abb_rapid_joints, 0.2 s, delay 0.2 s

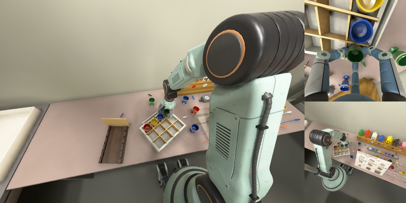R joints -4 20 120 -2 31 -6, 391 30 70, 0 0 -100, 98 20 0, 39, tips 0 -27 146, 24 13 146, -24 14 146. Torso joints 246. Base. Camera 47 197 685, 59 -11 -80, -18 -98 0
MoveAbsJ [-4.4,19.7,120.0,-1.9,31.2,-5.7], vmax, fine, tool0;
g_MoveTo 39.1;
Set_thumb [0.0,-27.4,145.9];
Set_index [23.6,13.4,146.1];
Set_middle [-24.3,14.2,146.3];
Set_torso [245.7];
Set_base [0.0,0.0,0.0];

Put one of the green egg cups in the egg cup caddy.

MoveAbsJ [-4.4,19.5,120.1,-1.8,31.3,-5.7], vmax, fine, tool0;
g_MoveTo 46.4;
Set_thumb [0.0,-32.5,146.0];
Set_index [28.0,15.7,146.2];
Set_middle [-28.0,16.2,146.5];
Set_base [0.1,-0.1,0.0];
